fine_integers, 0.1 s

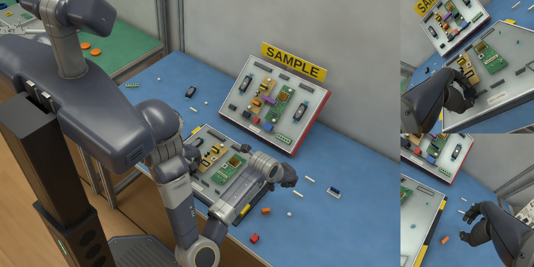R 417 -403 952, 0 0 -100, 98 -21 0, 25, tips 15 27 124, 24 67 125, 6 67 125, -10 40 66, -21 39 59. L 337 -90 857, 2 -1 -100, -100 -4 -2, 23, tips 15 -27 124, 24 -64 125, 7 -65 125, -10 -43 56, -22 -42 50. Base. Camera -307 -677 1978, 52 44 -73, 65 -76 1
41690,-40320,95240,24447,19705,45,2506,1536,2682,12438,2393,6691,12492,615,6685,12493,-983,4010,6622,-2104,3904,5933,33651,-9047,85718,-22647,21731,-312,2251,1463,-2700,12389,2369,-6395,12541,666,-6507,12489,-990,-4318,5578,-2188,-4186,5044,0,0,0

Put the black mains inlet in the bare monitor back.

41692,-40304,95245,24442,19701,37,2504,1559,2673,12504,2391,6696,12490,613,6690,12490,-986,4010,6621,-2158,3907,5946,33608,-8989,85266,-22656,21727,-318,791,1611,-4498,11889,2284,-5403,12253,556,-5788,12174,-1003,-4253,5607,-2151,-4189,5035,18,2,1
